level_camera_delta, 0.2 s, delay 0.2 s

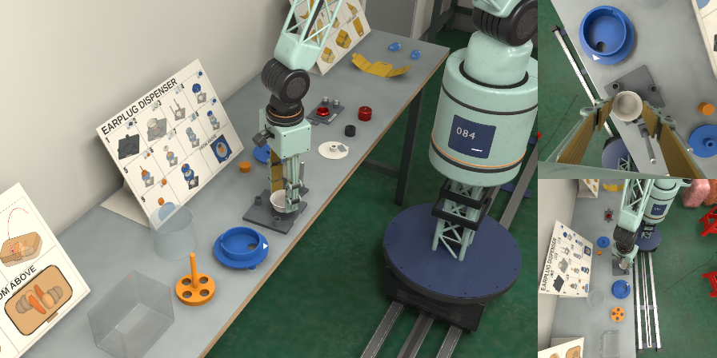R 44 1069 1284, 1 100 1, -45 0 89, 69. Base. Camera 1141, 0 62 78, 100 0 0

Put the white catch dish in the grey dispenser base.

R500511500499500501489 B500500500
